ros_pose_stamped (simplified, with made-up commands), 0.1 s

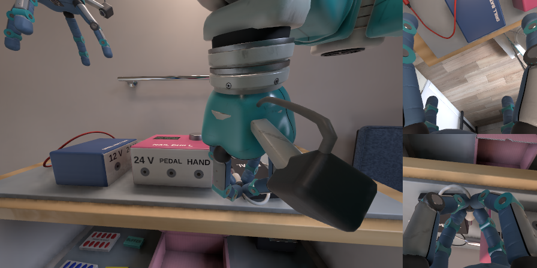R 312 -112 62, 28 -19 -94, 84 52 15, 10, tips 0 -9 121, 9 0 120, 0 14 124, -15 0 123. L 502 162 272, 0 0 -100, 0 -100 0, 126, tips 0 73 123, 73 0 123, 0 -73 123, -73 0 123. Base. Camera 169 -23 162, 95 -24 -19, -24 -97 0
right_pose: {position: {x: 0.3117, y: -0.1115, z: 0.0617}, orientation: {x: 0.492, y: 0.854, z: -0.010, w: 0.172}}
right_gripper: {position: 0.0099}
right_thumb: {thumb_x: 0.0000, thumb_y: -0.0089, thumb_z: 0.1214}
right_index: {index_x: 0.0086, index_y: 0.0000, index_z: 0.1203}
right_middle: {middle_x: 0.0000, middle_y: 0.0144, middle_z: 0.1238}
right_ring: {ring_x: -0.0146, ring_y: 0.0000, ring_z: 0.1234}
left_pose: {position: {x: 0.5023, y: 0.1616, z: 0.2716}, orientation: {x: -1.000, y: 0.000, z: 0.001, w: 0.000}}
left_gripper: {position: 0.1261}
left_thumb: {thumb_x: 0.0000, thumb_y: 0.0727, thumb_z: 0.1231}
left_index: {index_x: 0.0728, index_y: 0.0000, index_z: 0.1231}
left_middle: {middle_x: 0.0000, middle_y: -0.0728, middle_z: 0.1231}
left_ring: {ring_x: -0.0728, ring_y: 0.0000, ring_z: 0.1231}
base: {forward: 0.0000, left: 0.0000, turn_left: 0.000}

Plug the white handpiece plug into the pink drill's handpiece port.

right_pose: {position: {x: 0.3018, y: -0.0801, z: 0.0514}, orientation: {x: 0.514, y: 0.840, z: -0.015, w: 0.172}}
right_gripper: {position: 0.0000}
right_thumb: {thumb_x: 0.0000, thumb_y: -0.0008, thumb_z: 0.1169}
right_index: {index_x: -0.0027, index_y: 0.0000, index_z: 0.1138}
right_middle: {middle_x: 0.0000, middle_y: -0.0057, middle_z: 0.1127}
right_ring: {ring_x: 0.0043, ring_y: 0.0000, ring_z: 0.1125}
left_pose: {position: {x: 0.5025, y: 0.1617, z: 0.2720}, orientation: {x: -1.000, y: 0.000, z: 0.000, w: 0.000}}
